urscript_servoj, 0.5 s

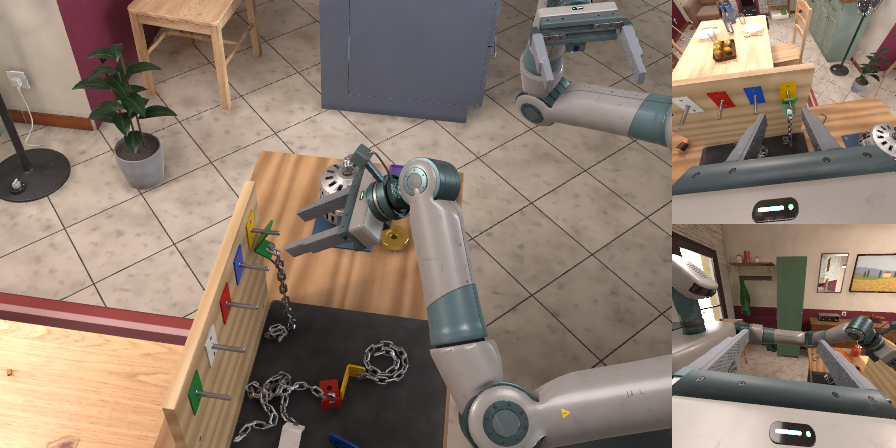R joints 59 35 0 126 -51 74 3, 383 -132 538, -16 98 -7, 98 15 -13, 128. L joints 78 21 -53 96 -143 92 54, 814 97 334, 77 -8 -63, -3 -100 8, 65. Torso joints 729. Base. Camera 608 865 1203, 13 -67 -73, -98 -19 0
servoj([1.0277, 0.6097, -0.0066, 2.2022, -0.8925, 1.2983, 0.0609]) # right
rq_move(0) # right
servoj([1.3565, 0.3743, -0.9318, 1.6804, -2.5027, 1.6074, 0.9472]) # left
rq_move(126) # left
set_torso([0.729])
set_base([0.000, 0.000, 0.0000])

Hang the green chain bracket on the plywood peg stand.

servoj([1.3860, 0.3071, -1.0081, 1.6013, -2.6070, 1.6174, 0.9485]) # left
set_base([0.000, 0.000, -0.0003])
